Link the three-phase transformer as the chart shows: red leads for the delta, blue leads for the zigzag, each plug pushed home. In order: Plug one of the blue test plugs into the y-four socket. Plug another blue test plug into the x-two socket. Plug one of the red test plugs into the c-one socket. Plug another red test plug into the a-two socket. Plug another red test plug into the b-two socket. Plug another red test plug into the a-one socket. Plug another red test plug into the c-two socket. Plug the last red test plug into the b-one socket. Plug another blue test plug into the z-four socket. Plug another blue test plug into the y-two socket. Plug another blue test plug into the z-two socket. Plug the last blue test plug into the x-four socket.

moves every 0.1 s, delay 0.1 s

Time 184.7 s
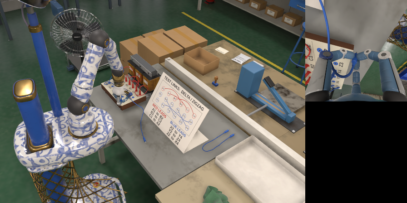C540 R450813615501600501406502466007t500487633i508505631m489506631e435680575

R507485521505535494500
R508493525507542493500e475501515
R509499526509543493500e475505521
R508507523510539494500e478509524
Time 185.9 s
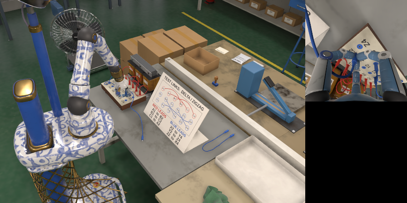C540 R457815632522597509422512561007t500487633i508505631m489507631e419685590

hold
hold
R500500500
hold
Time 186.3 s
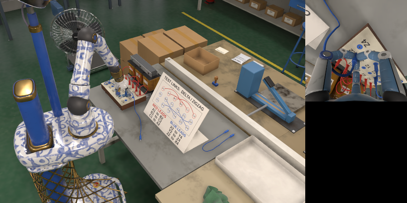C540 R456816632522597509422512561007t500487633i508505631m489507631e419685590

hold
R500503499497500503500
R499506498495500507500
R499509498493500510500
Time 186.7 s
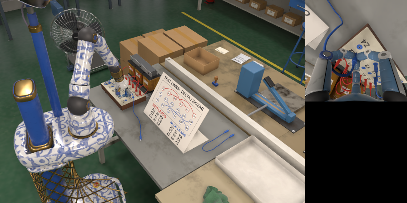C540 R456816632520598508421512561007t500487633i508505631m489507631e420686590

R499510498492500511500
R499509498495500509500
R499507499499500506500
R499504499501500505500
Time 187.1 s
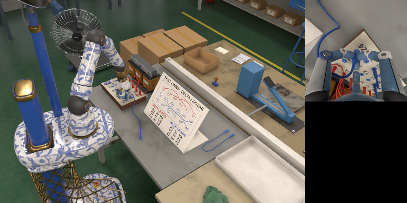C540 R455820631506600499420506560007t500487633i508505631m489507631e431690591

R500503499502500505500
R500503500501500504500
hold
hold
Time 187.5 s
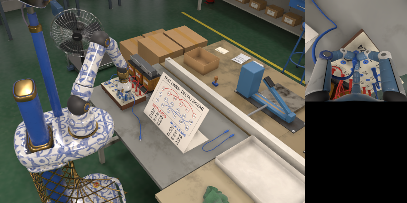C540 R455821631501600500420500560007t500487633i508505631m489507631e435690590

hold
hold
R500502499t500510494i491494493m511493493
Rt500515490i484490486m517490486
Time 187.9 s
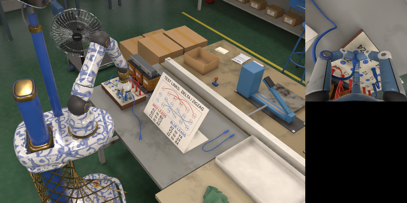C540 R455821631500600500420500560007t500487632i508505631m489507631e435690590

R499504498t500517487i481488482m520488482
R499506498t500517487m521488481
R500508499
R500509499i481488481m521487481
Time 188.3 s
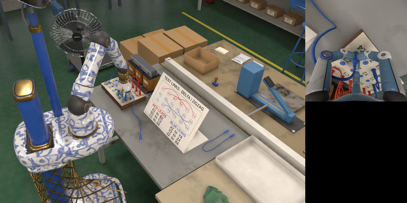C540 R455822631500600501420500560006t500488632i508506631m489507631e435691591

R500510499
R500511499
R500509498
hold
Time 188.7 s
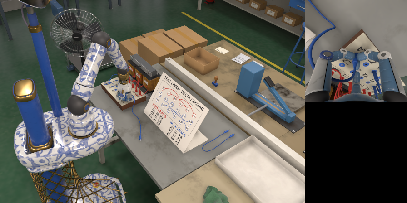C540 R455823631500600501420500560007t500488632i508506631m489507631e436692591

hold
R500507498t500509494i489493492m512493492
R500506498t500500501i499500500m501500500
R500504498t500499500i501500500m499500500
R500501499t500498500i502501500m499500500
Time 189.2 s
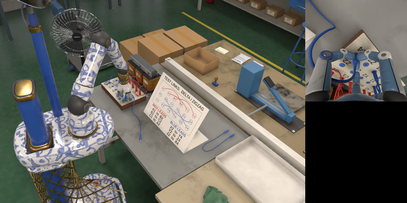C540 R455824631500600501420500560008t500488632i507507630m488508631e436692592

R500496499t500497500m498500500
R500490499t500497500i503501500m498501500
R500483499t500492500i508504501m493503500
R500477500i509504502m492504501
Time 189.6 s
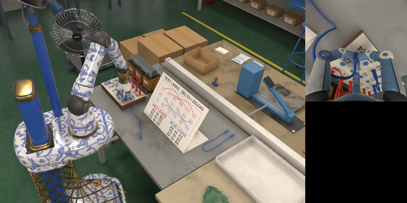C540 R455821631500600500420500560013t500485632i510507631m486509632e436691591

R500470500t500495501m494503501
R500465500m498501501
R499465500m501499500
R499469500i501500500m501499500
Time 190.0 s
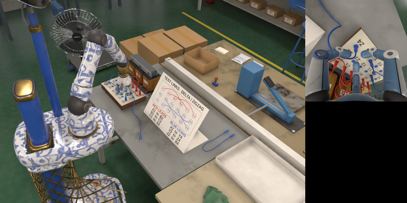C540 R455807631501600501420500560027t500478633i518511632m480512632e431683582

R500477500i501500500
R501486500
R501493500
R500498500
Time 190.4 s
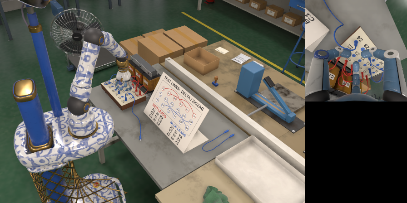C540 R455800631501600500420500560027t500478633i519511632m481511632e430680578

hold
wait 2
B500499500
B500491500
B500478500
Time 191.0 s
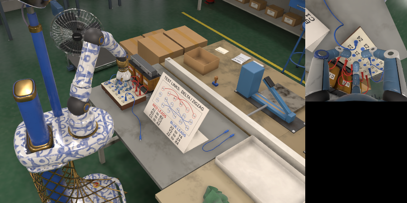C540 R455800631500600500420500560027t500478633i519511632m481511632e430680578

B500465500
B500459500
B500464500
B500476500
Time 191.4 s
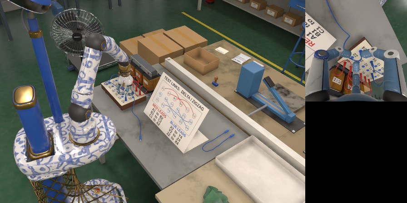C540 R459800617500600500420500560027t500478633i519511632m481511632e433680566

hold
hold
hold
hold
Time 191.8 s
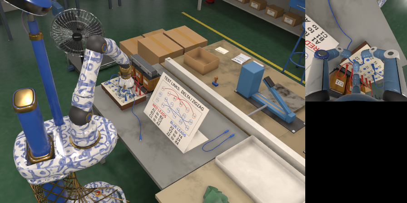C540 R461800613500600500420500560027t500478633i519511632m481511632e435680560

R504500494502499499500
R509501489504497497500
R518502478506497495500
R525504468508498494500
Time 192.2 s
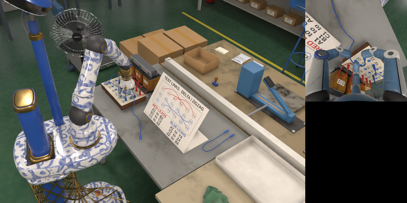C540 R463800610503600504418500558027t500478633i519511632m481511632e435679558

R529509457509500493500
R530514451507503493500
R526518448503504495500
R521521448499502497500
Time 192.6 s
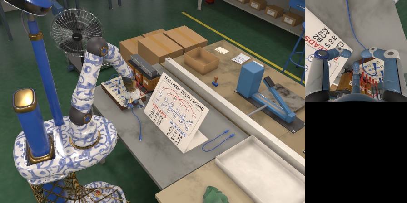C540 R476806590513598515420501560027t500478633i519511632m481511632e440676547

R515524449495494500500
R510526451491485502500
R506525456489474504500
R503524462489466504500
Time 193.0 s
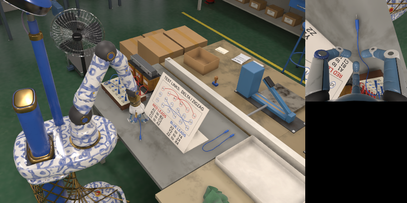C540 R481815572510599509412504547027t500478633i519511632m481511632e448678544

R502523470492466504500
R501524478494470504500
R500523486496479503500
R500520492498488502500
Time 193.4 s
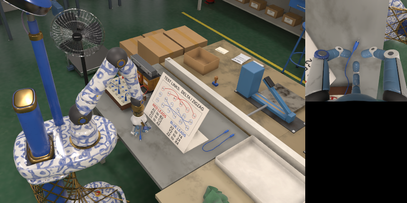C540 R481825561501600501400501503027t500478633i519511632m481511632e460684541

R500515497499494501500
R500510499
R500505500
hold
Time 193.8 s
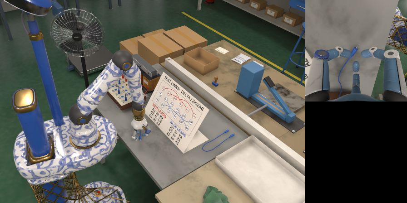C540 R481831559500600500400500495027t500478633i519511632m481511632e466689543

hold
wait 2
R500503502
R500507503
R500512503499499499500
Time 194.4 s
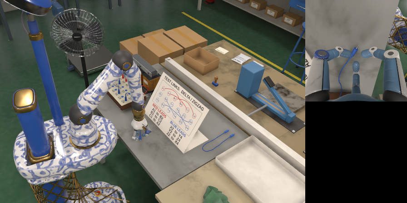C540 R481831559500600500400500495027t500478633i519511632m481511632e466690544

R500514503
R500512502
R500508500
R500504499
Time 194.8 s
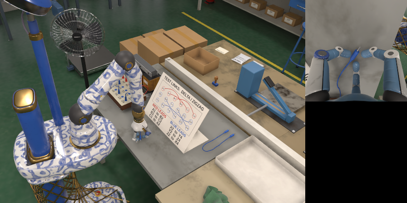C540 R481836561500600499400500495027t500478633i519511632m481511632e468694549

R500501500
hold
Rt500503500i498499500m502499500
Rt500505500i493496500m507496500
Ri496498500m509495500
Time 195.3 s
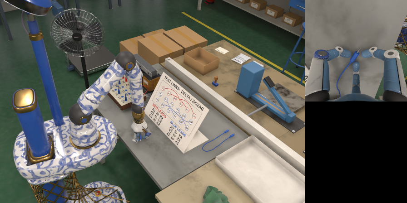C540 R481837560501600499400501495027t500479633i519511632m481511632e469695550

Rt500504500i496497500m504498500
R500500500t500504500i496497500m504498500
Rt500500499i499499499m501499499
Rt500501498i497498497m504497497
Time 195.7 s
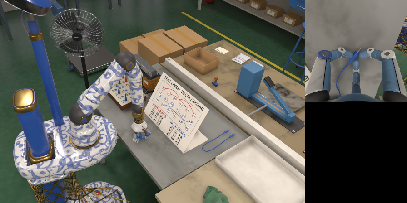C540 R481837560501600499400501495015t500484633i514508633m487508633e469695550

Rt500503497i494497495m506496496
hold
Rt500505498i495496497
hold
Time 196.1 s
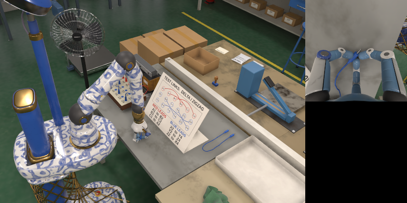C540 R481838560501600499400501495012t500484632i512508632m491506631e469695550

Ri496495497m502497499
hold
hold
R500498500
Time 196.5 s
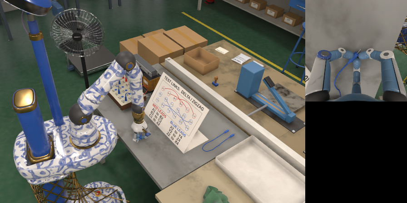C540 R481838560501600499400501495011t500484632i512508632m492507631e469695550

R500496500m501496498
R500490500
R499483500
R498475503501500500500
